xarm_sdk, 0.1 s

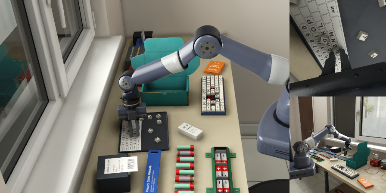R 623 274 22, -11 18 -98, -86 -52 0, 15. Base. Camera -133 1373 1057, 45 -71 -54, -87 -48 -9
arm.set_servo_cartesian([623.4, 273.6, 22.1, -180.0, 12.4, -58.9])
arm.set_gripper_position(116)
base.move(0.0, 0.0, 0.0)

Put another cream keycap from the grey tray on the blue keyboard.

arm.set_servo_cartesian([620.8, 269.0, 37.9, -180.0, 12.4, -57.4])
arm.set_gripper_position(93)
base.move(0.1, 0.1, 0.0)
